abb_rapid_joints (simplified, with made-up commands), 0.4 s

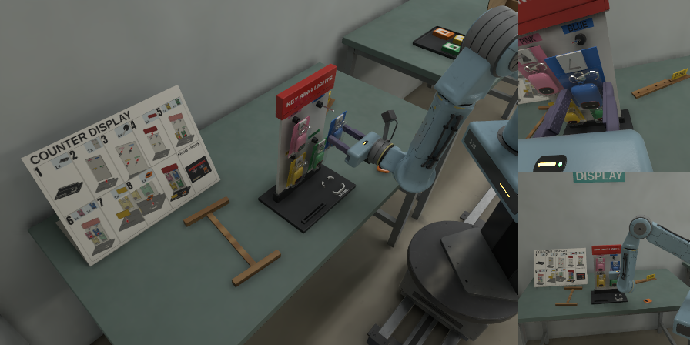R joints -24 55 -5 120 -144 108 -38, 583 0 218, 66 -75 8, -75 -66 1, 49. Torso joints 529. Base. Camera 863 776 850, -5 -71 -70, -100 7 0
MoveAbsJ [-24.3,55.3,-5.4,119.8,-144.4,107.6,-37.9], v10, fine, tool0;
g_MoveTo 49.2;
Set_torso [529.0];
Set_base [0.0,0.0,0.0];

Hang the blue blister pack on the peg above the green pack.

MoveAbsJ [-24.1,55.0,-6.0,120.0,-145.2,107.3,-37.6], v10, fine, tool0;
g_MoveTo 45.7;
Set_base [0.0,0.1,0.0];
